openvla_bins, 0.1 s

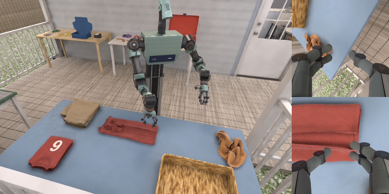R 26 206 1190, -1 81 59, 97 14 -18, 37, tips 0 -28 145, 12 27 147, -12 26 147. L 470 46 1291, -7 100 -2, -17 1 98, 32, tips 0 25 145, 12 -24 147, -12 -24 147. Base. Camera 1761, 1 -81 -59

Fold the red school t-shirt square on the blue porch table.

128 128 128 128 128 128 74 128 128 128 128 128 128 128 128 128 128 128 128 128 128 128 64 128 128 128 128 128 128 128 128 128 127 129 129
